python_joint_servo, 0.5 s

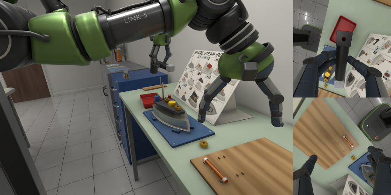R joints 11 0 101 -20 -66 -149, 511 -341 174, 0 0 -100, -77 64 0, 126, tips 0 -72 145, 12 71 147, -12 71 146. L joints -15 11 97 -22 -78 -156, 568 149 230, -8 12 -99, 97 23 -5, 23, tips 0 19 144, 12 -20 146, -12 -21 146. Torso joints 820. Base. Camera 235 -558 344, 31 89 -35, 93 -35 -8
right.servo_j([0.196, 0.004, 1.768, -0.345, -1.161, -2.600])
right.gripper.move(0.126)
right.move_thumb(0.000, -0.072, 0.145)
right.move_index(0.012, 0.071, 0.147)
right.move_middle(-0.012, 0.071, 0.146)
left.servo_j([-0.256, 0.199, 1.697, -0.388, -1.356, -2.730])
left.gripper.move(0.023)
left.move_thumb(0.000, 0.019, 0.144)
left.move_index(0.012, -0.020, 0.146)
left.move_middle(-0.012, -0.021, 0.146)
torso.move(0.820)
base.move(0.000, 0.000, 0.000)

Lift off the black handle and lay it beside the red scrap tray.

right.move_index(0.012, 0.071, 0.146)
left.servo_j([-0.042, 0.293, 1.492, -0.502, -1.283, -2.758])
left.gripper.move(0.008)
left.move_thumb(0.000, -0.001, 0.135)
left.move_index(0.012, -0.003, 0.139)
left.move_middle(-0.012, -0.002, 0.139)
